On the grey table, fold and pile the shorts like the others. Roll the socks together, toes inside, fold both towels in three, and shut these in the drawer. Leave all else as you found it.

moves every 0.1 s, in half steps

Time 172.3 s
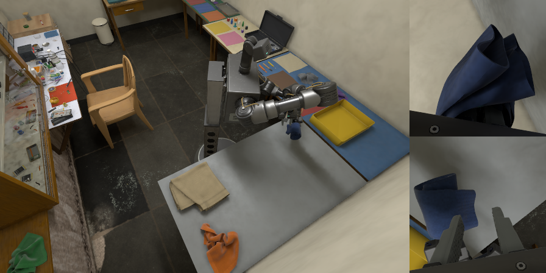C556 R644774459523597496405524518038e642666419 L662786448482514403558581500005e628778556

R522480488502500510500
R529482486502500510500
R533484485502500510500
R533488485502500510500
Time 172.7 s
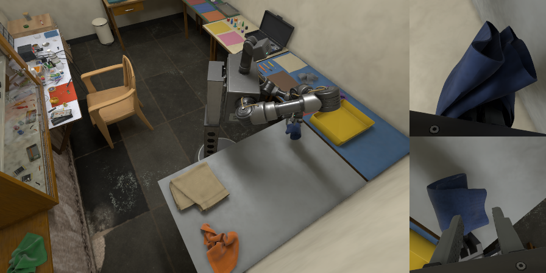C556 R649770456516599497403517518038e641665410 L662786448482514403558581501005e628778556

R529490486502500507500
R524494489502500504500
R514498494500500503500
hold
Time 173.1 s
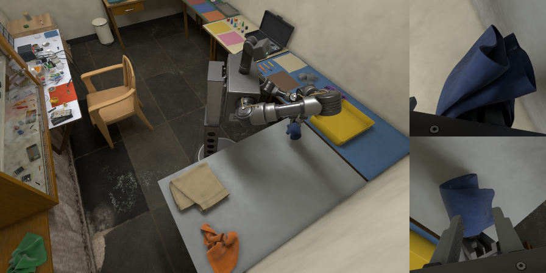C556 R654769454512599498402512518038e641665405 L662786448482514403558581501005e628778556

hold
hold
hold
hold
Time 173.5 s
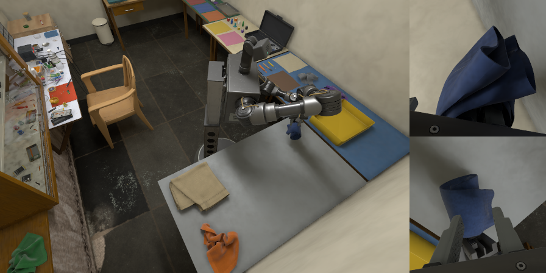C556 R654769454512599497402512518038e641665405 L662786448482514403558581501005e629778556

hold
hold
hold
hold
